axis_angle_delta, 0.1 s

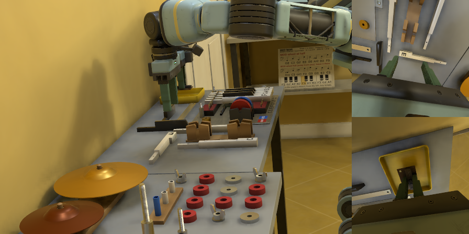R 661 -182 50, 0 0 -100, 1 -100 0, 13. L 570 296 106, 1 0 -100, -1 100 0, 62. Base. Camera 146 1732 468, 27 -93 -26, -96 -25 -11

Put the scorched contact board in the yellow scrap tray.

right position: 0.4 0.0 -2.1; gripper: 1.0
left position: 0.0 0.0 0.0
